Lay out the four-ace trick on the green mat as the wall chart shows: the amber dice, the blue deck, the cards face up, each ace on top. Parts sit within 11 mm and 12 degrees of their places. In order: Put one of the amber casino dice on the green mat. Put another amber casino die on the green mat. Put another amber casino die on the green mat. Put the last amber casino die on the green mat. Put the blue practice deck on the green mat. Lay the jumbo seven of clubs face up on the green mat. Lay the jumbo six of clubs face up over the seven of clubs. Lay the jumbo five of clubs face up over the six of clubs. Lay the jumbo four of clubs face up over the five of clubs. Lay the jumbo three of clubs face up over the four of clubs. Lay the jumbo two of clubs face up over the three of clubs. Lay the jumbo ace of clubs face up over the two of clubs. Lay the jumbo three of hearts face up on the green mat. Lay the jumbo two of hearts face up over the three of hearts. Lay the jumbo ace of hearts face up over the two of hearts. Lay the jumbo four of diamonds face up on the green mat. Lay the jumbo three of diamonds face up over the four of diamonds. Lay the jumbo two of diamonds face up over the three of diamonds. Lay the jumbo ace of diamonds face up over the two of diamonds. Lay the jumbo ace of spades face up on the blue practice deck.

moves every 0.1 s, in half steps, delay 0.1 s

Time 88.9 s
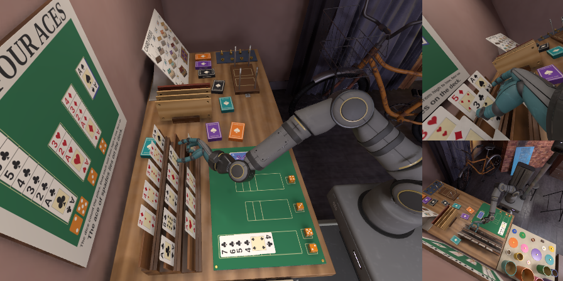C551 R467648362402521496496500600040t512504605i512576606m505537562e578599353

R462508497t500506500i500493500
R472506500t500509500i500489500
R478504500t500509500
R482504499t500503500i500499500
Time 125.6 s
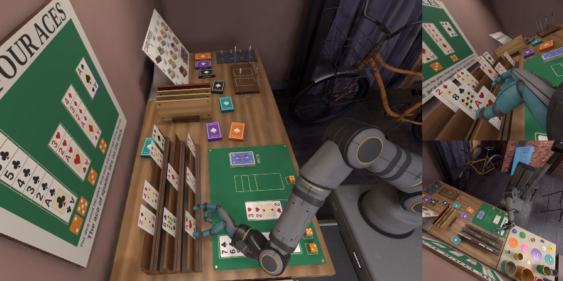C551 R482656307402521496496500600041t512503605i512575605m505537562e568594323

R462508499t500507500i500492500
R472506500t500504500i500497500
R478504500t500503500i500497500m500500499
R482504501t500503500i500498500m500500497
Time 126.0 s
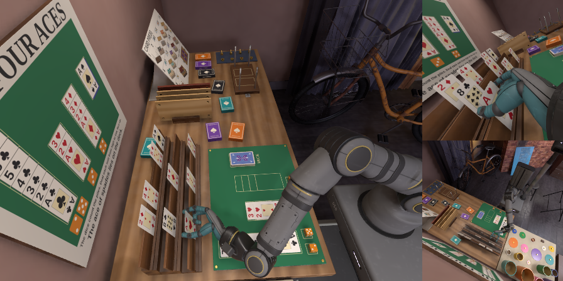C551 R476657307402521497496500600034t512507605i512571605m505537562e566598322

R488502499i500497500
Rt501500500i500498500m500500501
Rt500504500i500495500
Ri501500500
Rt500499500
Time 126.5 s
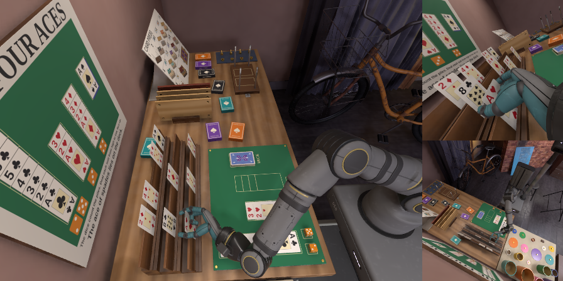C551 R474657307402521496496500600030t513510605i513568605m505537562e565599322

Rt500502500i500496500
Rm500500498
R500498502t501503500m500500497
R498488502t501505500i500496500
R498474500m500500497
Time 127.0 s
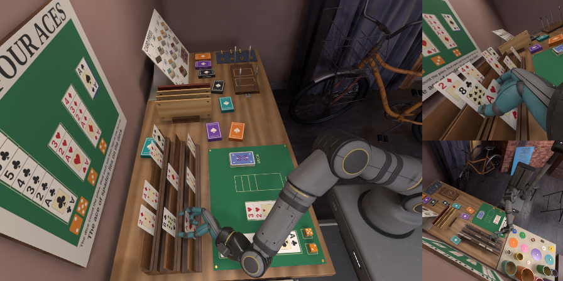C551 R474657307402521496496500600029t513510605i513566606m505537560e566599322

R510456501501500492500
R530448504501500482500
R565458513500500466500e556424526
R597478519501500454500e570418529
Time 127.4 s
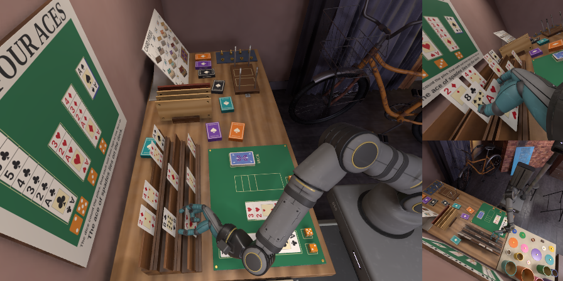C551 R478650307404527496496500600028t513510605i513566606m505537558e572589324

R618506527502500444500
R626528533502500438500
R628540535503500436500
R630544537503500434500
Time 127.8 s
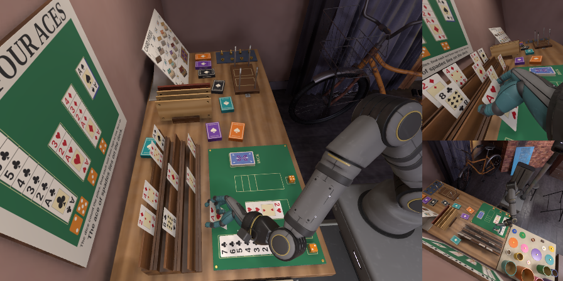C551 R499652312419558497496500600028t513511605i513566606m505537558e586576328

R630544537503500434500e572458499
R628544535503502436500e564466497
R618544533502502440500e552476496
R604544530502500446500e536484497
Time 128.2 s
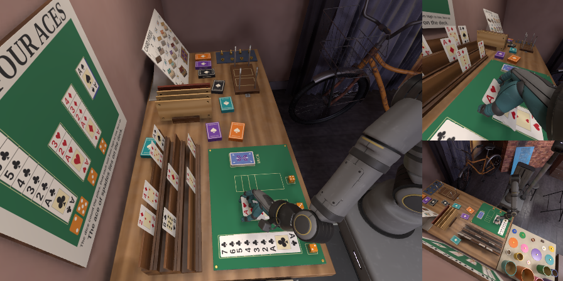C551 R524661319448585498496500600028t513511605i513566606m505537558e599569327

R577544522501500460500
R549542514500500476500
R524534506501500488500
R510524503t499503500i500497500
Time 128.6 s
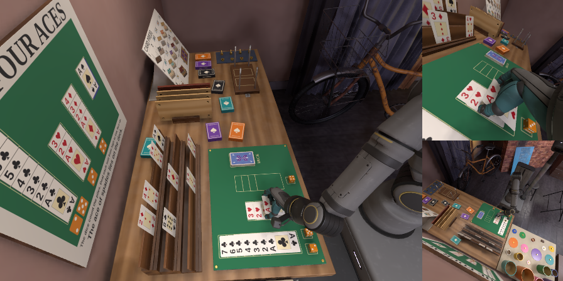C551 R538669322468595498495500600028t513511605i513566606m505537558e599569328

R502514502t500501500i500499500
Rt500499500i500501500
Rt500499500i500501500
Rt500498500i500502500
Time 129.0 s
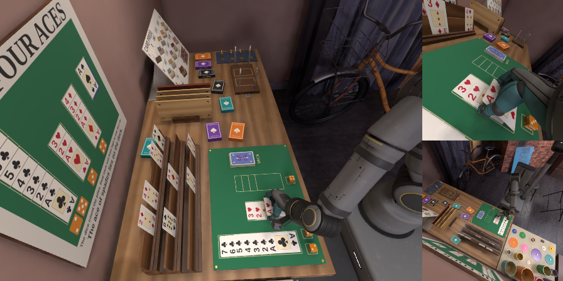C551 R538672322469595499495500600030t513509605i512567606m505537558e598569329

Rt500497500i500502500
Rt500494500i500507500m500500501
Rt500491500i500510500m500500503
Rt500494500i500508500m500500504
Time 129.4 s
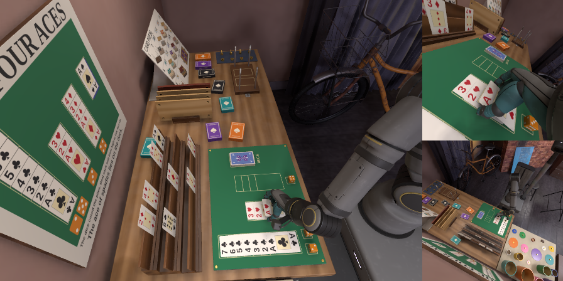C551 R538672322469595499495500600039t513504605i512574606m505537559e598569329

Rt500497500
Rm500500502
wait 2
R494488500500500502500
R486476501500500506500
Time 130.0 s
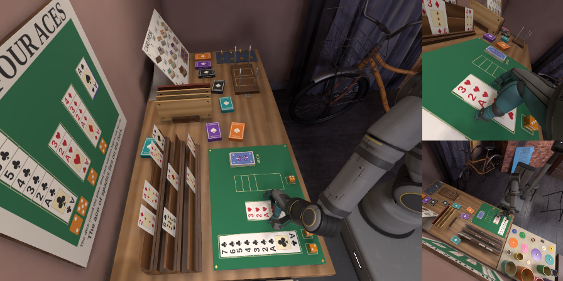C551 R538672322469595499495500600044t513501605i512578606m505537562e598569329

R462460503499500516500
R434448503498500528500t500502500i500499500
R401438505497500540500
R383436506497500548500t500503500i500497500m500500498
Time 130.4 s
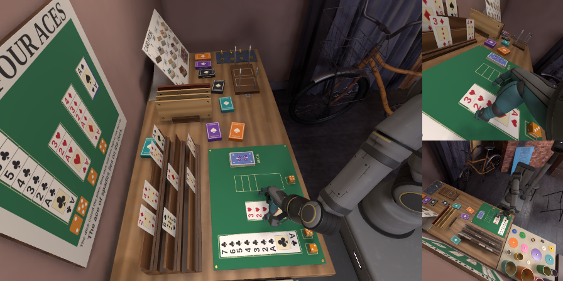C551 R530664323458591498496500600043t513501605i512577606m505537562e600568327

R371438507498500552500t500499500i500501500m500500501
R369438505498500554500t500503500i500497500m500500499e454528523
R367438504498500556500t500501500i500499500m500500501e446534524
R367440506496500556500t500503500i500497500e440540522
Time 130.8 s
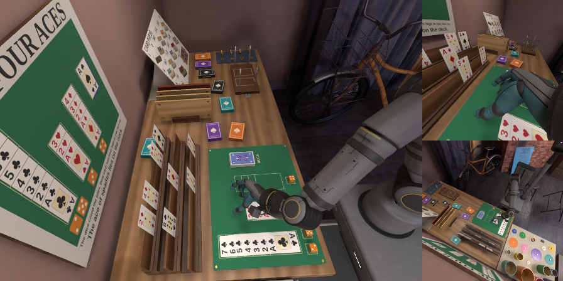C551 R506652323432573497496500600041t513503605i512576606m505537562e593572330

R363450506498500556500t500499500i500501500m500500501e431550517
R361462506498500556500t500503500i500497500m500500499
R361474504498500556500t500499500i500501500m500500501
R367482504498498552500
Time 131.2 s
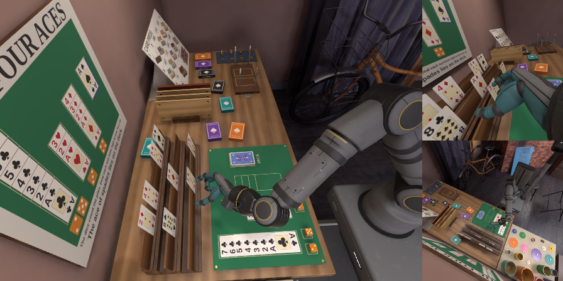C551 R480642325411546497496500600038t513505605i512574606m505537562e579583332

R393490504499498542500m500500501
R426496503500498530500
R460498501499500518500
R482498501
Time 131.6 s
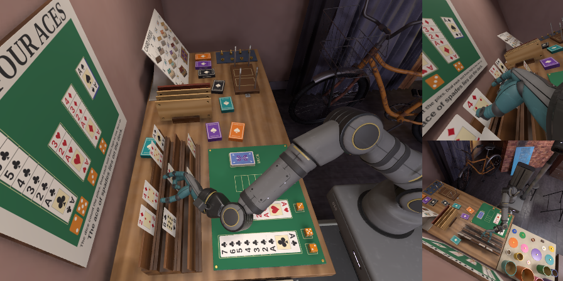C551 R461639325403523496496500600040t513503605i512575606m505537563e570594330

R494498502500500504500
hold
hold
hold
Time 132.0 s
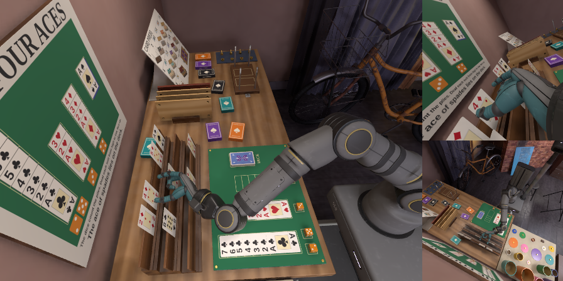C551 R460639325402521496496500600040t513503605i512575606m505537563e569595330

R480510499
R458518499
R448520498
R452516499t500501500i500499500
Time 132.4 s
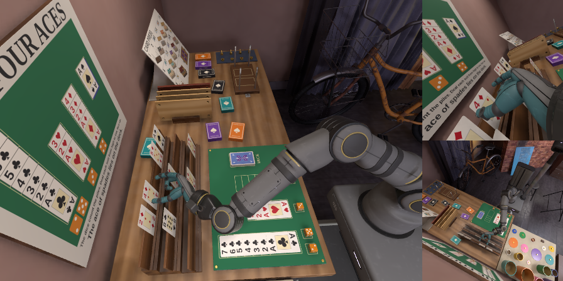C551 R455641325402521496496500600040t513503605i512575606m505537563e566600328

R462508499t500507500i500493500
R472506500t500511500i500490500
R478504498t500500499i500501500
R482502499t500502500i500499500m500500498
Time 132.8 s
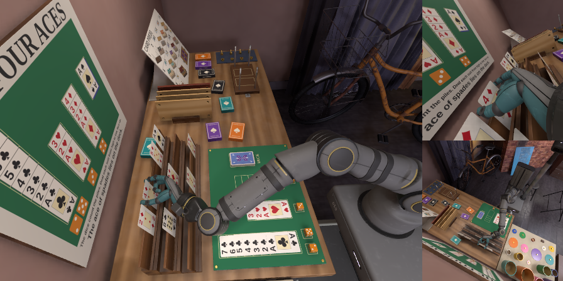C551 R448643325402521496496500600031t513509605i512569606m505537563e563606326

R488502499i501500500m500500497
Rt500503500i501496500
Rt500503500m500500497
Rt500504500i500496500
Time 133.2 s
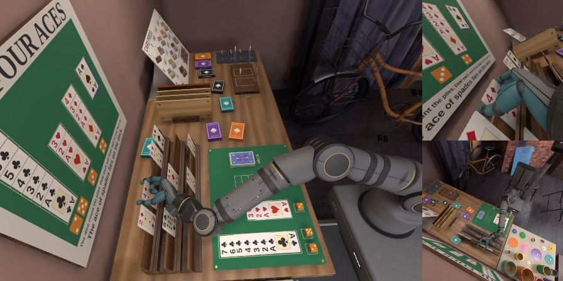C551 R446644325402521496496500600030t513510605i513569606m505537559e562608325

Rm500500498
Rt500504500i500496500
hold
R500496502
R498482500
R494462500
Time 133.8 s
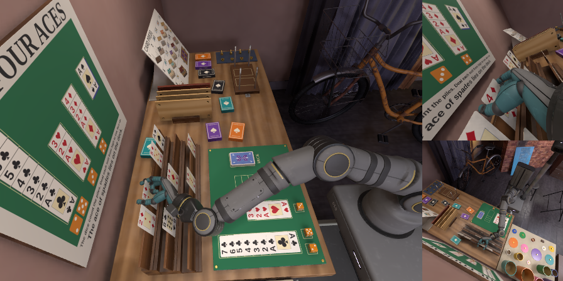C551 R446643325402521496496500600029t513511605i513568606m505537558e562607325

R492428499500500496500
R490398501501500490500
R498378502499500482500
R512378507500500476500
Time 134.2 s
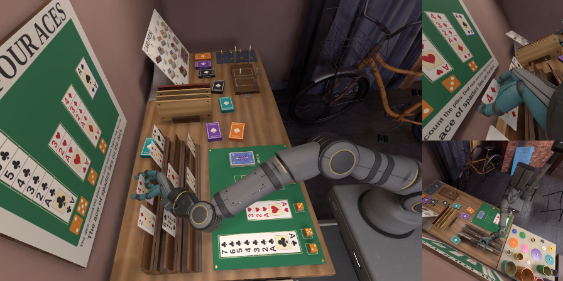C551 R445630325403524496496500600029t513511605i513568606m505537558e564601324

R545410513500500468500e540436527
R579454522503500464500
R604506530503500460500
R616546534503500460500
